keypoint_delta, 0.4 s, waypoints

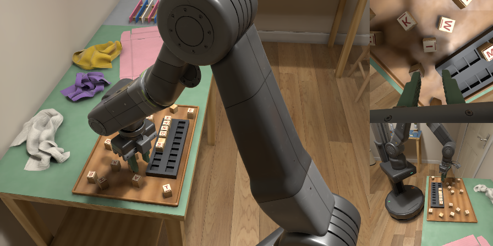R -157 682 568, 0 100 1, 66 -1 75, 32. Base. Camera 1552, -4 69 72, 100 5 0

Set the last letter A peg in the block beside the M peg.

R488506475513500491486501508
